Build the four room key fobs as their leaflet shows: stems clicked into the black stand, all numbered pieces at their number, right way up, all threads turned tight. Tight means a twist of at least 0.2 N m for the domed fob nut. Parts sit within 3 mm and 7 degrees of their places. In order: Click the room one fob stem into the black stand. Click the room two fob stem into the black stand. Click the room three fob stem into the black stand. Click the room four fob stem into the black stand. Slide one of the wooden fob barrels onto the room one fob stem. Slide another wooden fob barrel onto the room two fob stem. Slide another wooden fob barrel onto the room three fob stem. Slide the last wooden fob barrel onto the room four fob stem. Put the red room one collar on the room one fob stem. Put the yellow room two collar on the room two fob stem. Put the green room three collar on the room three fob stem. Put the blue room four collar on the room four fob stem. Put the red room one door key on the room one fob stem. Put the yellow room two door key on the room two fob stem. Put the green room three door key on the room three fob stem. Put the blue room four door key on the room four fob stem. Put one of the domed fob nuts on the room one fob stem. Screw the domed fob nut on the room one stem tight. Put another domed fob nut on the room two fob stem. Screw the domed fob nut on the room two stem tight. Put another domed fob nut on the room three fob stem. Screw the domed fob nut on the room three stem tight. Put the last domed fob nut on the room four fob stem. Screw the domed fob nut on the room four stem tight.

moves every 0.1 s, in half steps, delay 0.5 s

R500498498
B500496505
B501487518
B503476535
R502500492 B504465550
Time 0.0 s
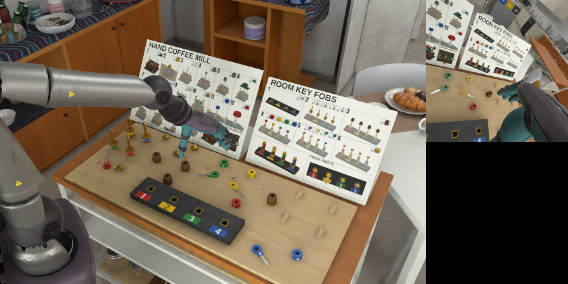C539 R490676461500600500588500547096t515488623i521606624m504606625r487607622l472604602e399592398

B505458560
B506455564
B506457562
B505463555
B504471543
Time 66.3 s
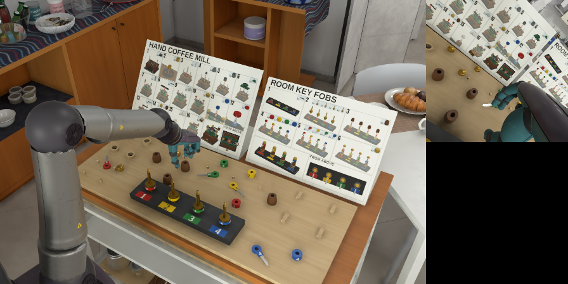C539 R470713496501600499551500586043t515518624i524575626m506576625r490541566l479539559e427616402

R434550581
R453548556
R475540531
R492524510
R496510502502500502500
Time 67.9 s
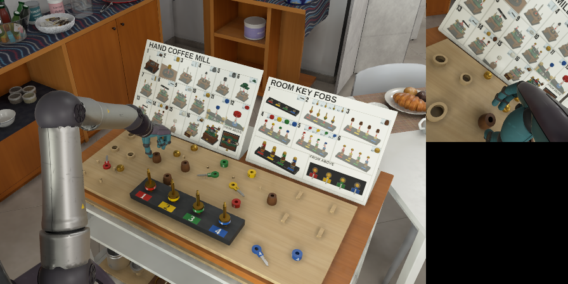C539 R447730526500600500551500586043t515518624i524575626m506576625r490541566l479539559e418629430

R500518498
hold
hold
R500500496
hold
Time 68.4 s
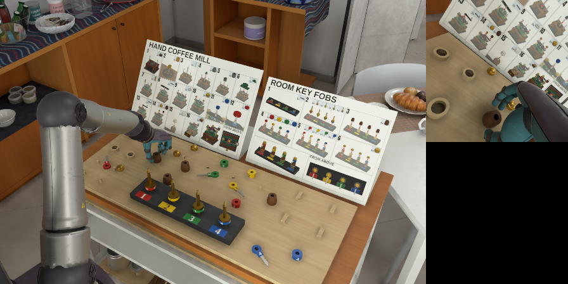C539 R447737526500600500551500586043t515518624i524575626m506576625r490541566l479539559e417631433

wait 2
Rt500504500i500495500m501495500
hold
Rt500504500i500494500m500495500
Rt500504500i500494500m500495500
Ri500494500m500495500
Rt500504500i500494500m500495500
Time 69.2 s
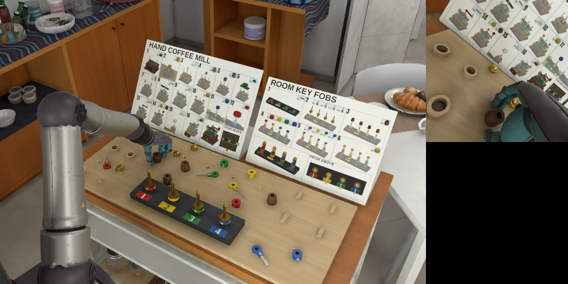C539 R447738526500600500551500586043t515518624i524575626m506576625r490541566l479539559e417631433

Rt500504500i500494500m500494500
Rt500499500i500499500m500495500
R500498498m500494500
Rt500506499i499495499m500498499
Rt501515497i499492498m500496498r500500498l500500498
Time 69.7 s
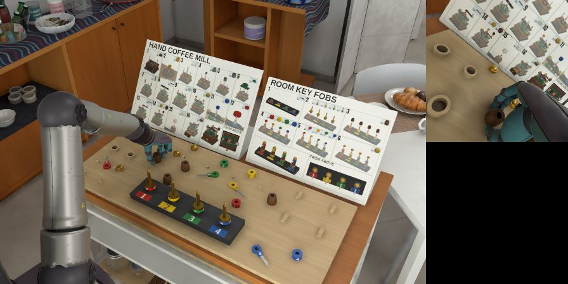C539 R447738526500600500551500586028t515524624i524566626m507567625r490541566l479539559e417631433

Rm500497498r500500497l501500497
R500496498t501515497i499492498m499495498
R500486498t502515496i499492497m499494497r500500497l501501497
R500470494r500500497
R501442480t502515496i498491497l500500498
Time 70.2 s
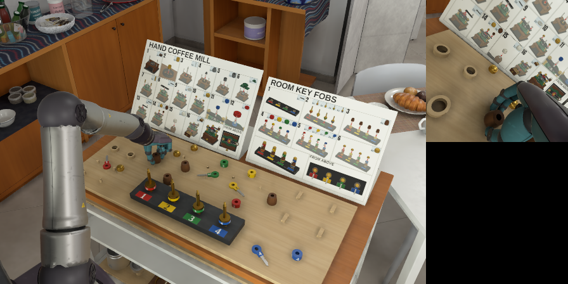C539 R447738526500600500551500586025t515523624i524563626m507563626r490541566l479539559e417631433

R500420460i498490497m500496498r500500497l500500498
R501406440
R501404424t502514497r500501497l500501498
R502408412
R502416402t502516496i498489497m500495498r500501498l500501498
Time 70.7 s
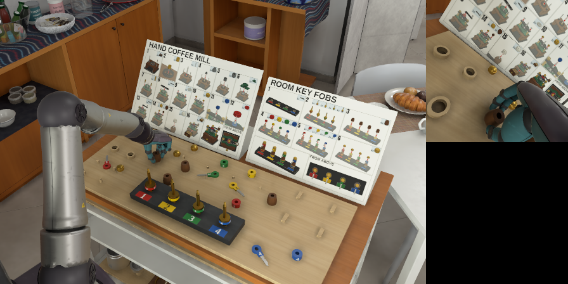C539 R447735525500600500551500586022t515526624i525563626m506562625r490540561l479540555e417629431

R501428392t503518495i497488496m500494498r500501498
R501440386t503520495i497487496m500493498l500501499
R501460386r500501499
R501480392r500501499
R500502420
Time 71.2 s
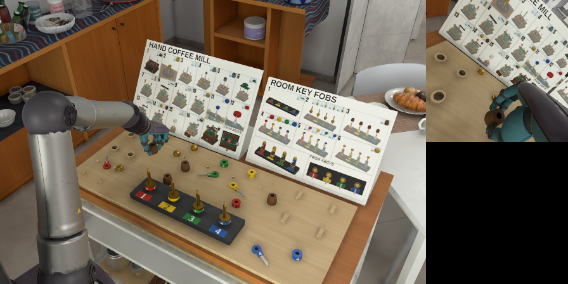C539 R448716511500600500551499586022t515526624i525563626m506562624r490541558l478541552e418618409

R500516454
R501518480t503516495i498488496m500495497
Rt502513497i498489497m500496499
hold
hold
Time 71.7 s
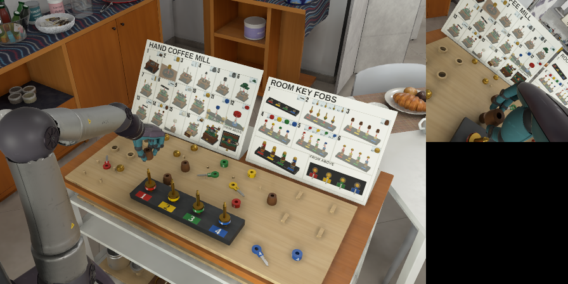C539 R448706488500600501551499586022t515526624i524564626m506562625r490542556l478542551e419613385

hold
R500506498
R502516498502500500500
R502522498
R502520498504500502500
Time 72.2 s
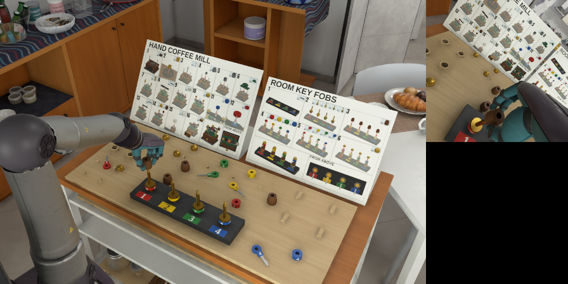C539 R448709484500600500551500586022t515526624i524564626m506562625r490543556l478542551e419613384

R502518498
R502516496
R502514496
R500512498
hold
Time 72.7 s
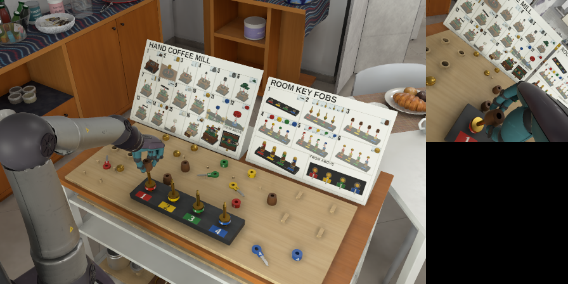C539 R448712484500600501551499586022t515525624i524563626m506562625r490543556l478542551e419613386

R500502498
hold
hold
hold
hold
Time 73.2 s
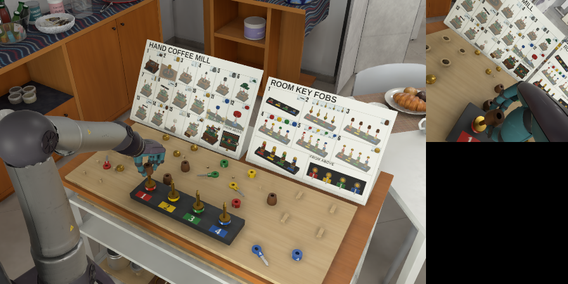C539 R448715484499600502551499586022t515525624i524563626m506562625r490543556l478542551e419613388

hold
R502498496
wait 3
R500510498
R500520498
R500532498t502514496i498489496m501497498
R500536498
